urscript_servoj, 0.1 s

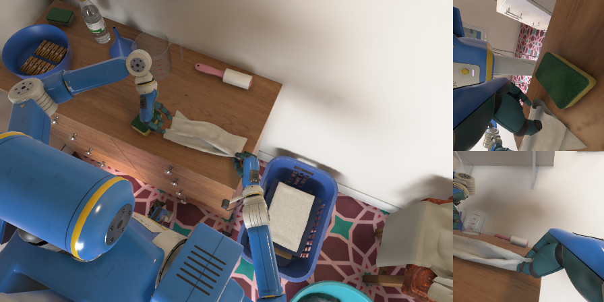R joints -17 46 -16 132 21 -15 45, 455 -156 832, 47 60 -65, 81 0 59, 0, tips 19 35 126, 17 50 125, 6 45 63. L joints 49 54 -46 102 113 -93 -139, 453 114 853, 13 -55 -83, 99 1 15, 22, tips 15 -21 124, 15 -73 125, 6 -44 74. Torso joints 526. Base. Camera 104 -253 1791, 34 14 -93, 41 -91 2
servoj([-0.3033, 0.8052, -0.2708, 2.3053, 0.3685, -0.2680, 0.7929]) # right
rq_move(255) # right
set_thumb([0.019, 0.035, 0.126]) # right
set_index([0.017, 0.050, 0.125]) # right
set_middle([0.006, 0.045, 0.063]) # right
servoj([0.8544, 0.9398, -0.8107, 1.7825, 1.9792, -1.6313, -2.4217]) # left
rq_move(196) # left
set_thumb([0.015, -0.021, 0.124]) # left
set_index([0.015, -0.073, 0.125]) # left
set_middle([0.006, -0.044, 0.074]) # left
set_torso([0.526])
set_base([0.000, 0.000, 0.0000])

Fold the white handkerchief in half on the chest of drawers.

servoj([-0.3037, 0.8046, -0.2707, 2.3056, 0.3677, -0.2685, 0.7925]) # right
set_thumb([0.018, 0.061, 0.116]) # right
set_index([0.021, 0.029, 0.115]) # right
servoj([0.8002, 0.9872, -0.7676, 1.8602, 1.9510, -1.5701, -2.4775]) # left
rq_move(197) # left
set_thumb([0.016, -0.020, 0.124]) # left
set_index([0.015, -0.072, 0.125]) # left
set_base([0.000, 0.000, 0.0001])
